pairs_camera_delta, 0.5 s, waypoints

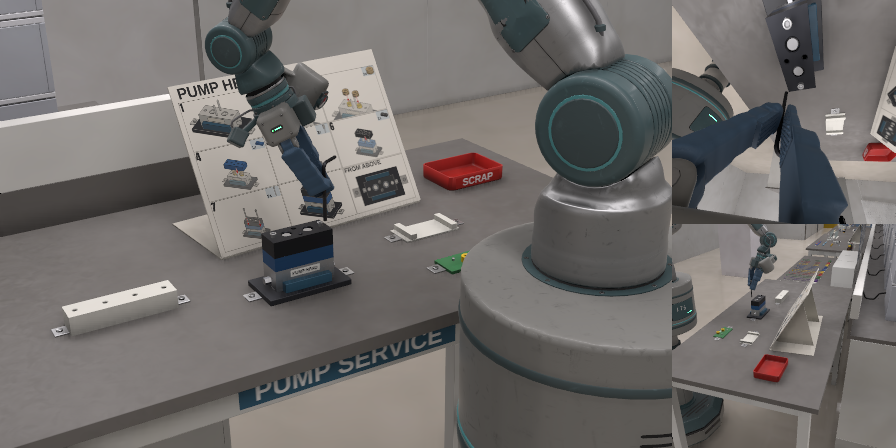R -22 -55 1445, 46 82 33, 5 -40 92, 4. Base. Camera 675, -3 -92 -39

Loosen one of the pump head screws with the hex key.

position x=-9 y=-3 z=+20 rotation rx=-0.7 ry=+1.0 rz=-1.1 grip=-4 | base forward=+0 left=+0 turn_left=+0.0
